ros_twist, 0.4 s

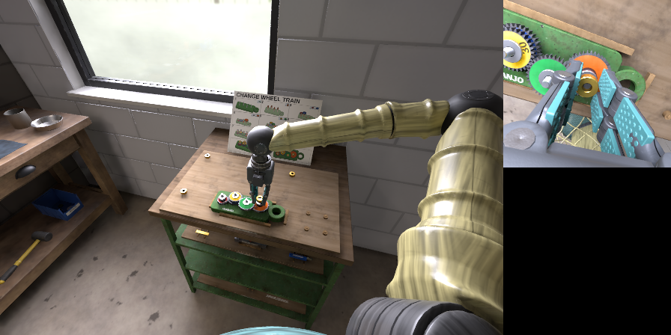R 580 -333 93, 0 0 -100, -67 -74 0, 22. Base. Head -29 40. Camera 124 -43 674, 67 -38 -64, -49 -87 0

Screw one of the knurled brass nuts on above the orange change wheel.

twist: {linear: {x: 0.001, y: 0.001, z: -0.001}, angular: {x: 0.00, y: 0.00, z: -1.96}}
gripper: {position: 0.000}
cmd_vel: {linear: {x: 0.000, y: 0.000}, angular: {z: 0.000}}
head: {pan: 0.00, tilt: 0.00}
